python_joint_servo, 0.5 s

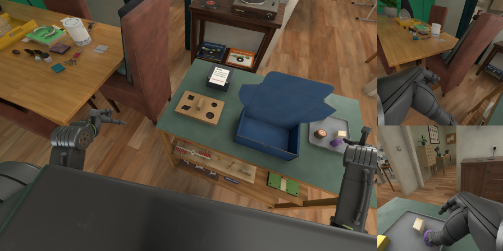R joints -6 25 23 102 -11 -60 105, 466 -551 97, 73 -9 -68, -13 -99 0, 27, tips 13 12 105, 13 67 106, 5 37 63, -8 34 56, -18 33 50. L joints -29 16 28 133 27 -60 70, 384 359 119, 56 -47 -68, -51 -84 16, 81, tips 13 10 103, 18 -89 104, 3 -89 105, -11 -90 102, -24 -88 86. Torso joints 777. Base. Camera 116 13 630, 49 10 -87, 20 -98 0
right.servo_j([-0.110, 0.434, 0.394, 1.783, -0.186, -1.041, 1.825])
right.gripper.move(0.027)
right.move_thumb(0.013, 0.012, 0.105)
right.move_index(0.013, 0.067, 0.106)
right.move_middle(0.005, 0.037, 0.063)
right.move_ring(-0.008, 0.034, 0.056)
right.move_little(-0.018, 0.033, 0.050)
left.servo_j([-0.511, 0.280, 0.487, 2.329, 0.465, -1.050, 1.227])
left.gripper.move(0.081)
left.move_thumb(0.013, 0.010, 0.103)
left.move_index(0.018, -0.089, 0.104)
left.move_middle(0.003, -0.089, 0.105)
left.move_ring(-0.011, -0.090, 0.102)
left.move_little(-0.024, -0.088, 0.086)
torso.move(0.777)
base.move(0.000, 0.000, 0.000)

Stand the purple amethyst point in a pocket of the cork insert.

right.servo_j([-0.193, 0.342, 0.482, 1.737, -0.219, -0.635, 1.941])
right.move_index(0.013, 0.068, 0.106)
right.move_middle(0.006, 0.037, 0.063)
right.move_ring(-0.008, 0.033, 0.056)
left.servo_j([-0.508, 0.279, 0.485, 2.327, 0.463, -1.050, 1.227])
